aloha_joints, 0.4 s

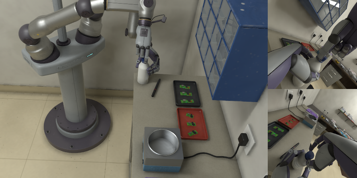R joints -48 68 40 -50 93 99, 577 102 153, 0 -1 -100, 66 -75 1, 10, tips 17 26 137, 24 74 139, 6 32 79, -11 28 71. L joints -1 35 131 -31 -56 70, 581 102 93, 31 -92 -25, -95 -32 -1, 45, tips 17 -20 137, 25 -80 138, 5 -84 137, -15 -84 133. Camera 1283 -655 952, -51 50 -70, 67 74 5
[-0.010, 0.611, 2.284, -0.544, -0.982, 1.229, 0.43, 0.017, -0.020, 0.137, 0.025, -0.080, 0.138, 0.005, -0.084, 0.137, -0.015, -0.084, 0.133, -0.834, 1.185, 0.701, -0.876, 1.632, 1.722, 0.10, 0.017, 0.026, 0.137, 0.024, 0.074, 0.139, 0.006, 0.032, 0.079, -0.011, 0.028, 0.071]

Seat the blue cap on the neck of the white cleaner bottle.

[-0.009, 0.618, 2.286, -0.542, -0.983, 1.226, 0.29, 0.016, -0.048, 0.131, 0.025, -0.063, 0.134, 0.005, -0.078, 0.136, -0.016, -0.080, 0.133, -0.833, 1.156, 0.760, -0.877, 1.588, 1.707, 0.17, 0.017, 0.022, 0.137, 0.025, 0.080, 0.138, 0.005, 0.036, 0.097, -0.011, 0.031, 0.087]
